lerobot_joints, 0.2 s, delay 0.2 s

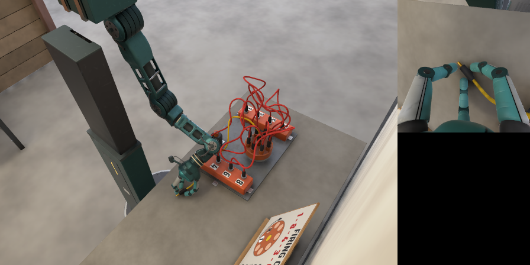R joints 83 12 57 -62 -99 -62, -46 -292 27, -46 11 -88, 86 -20 -47, 31, tips 0 -24 153, 21 12 153, -21 12 152. Torso joints 839. Base. Camera -409 -846 1180, 43 48 -77, 67 -73 -8
{"j1.pos": 83.0, "j2.pos": 11.5, "j3.pos": 56.8, "j4.pos": -62.0, "j5.pos": -99.1, "j6.pos": -62.1, "grip.pos": 21, "thumb_x.pos": 0.0, "thumb_y.pos": -23.6, "thumb_z.pos": 152.6, "index_x.pos": 20.5, "index_y.pos": 11.9, "index_z.pos": 152.7, "middle_x.pos": -20.6, "middle_y.pos": 11.9, "middle_z.pos": 152.3, "t1.pos": 839.5, "forward.pos": 0.0, "left.pos": 0.0, "turn_left.pos": 0.0}

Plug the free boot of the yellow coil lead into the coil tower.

{"j1.pos": 83.0, "j2.pos": 11.9, "j3.pos": 55.6, "j4.pos": -61.9, "j5.pos": -98.6, "j6.pos": -61.4, "grip.pos": 21, "thumb_x.pos": 0.0, "thumb_y.pos": -23.5, "thumb_z.pos": 152.6, "index_x.pos": 20.2, "index_y.pos": 12.2, "index_z.pos": 152.7, "middle_x.pos": -20.8, "middle_y.pos": 11.3, "middle_z.pos": 152.9, "t1.pos": 839.5, "forward.pos": 0.0, "left.pos": 0.0, "turn_left.pos": 0.0}
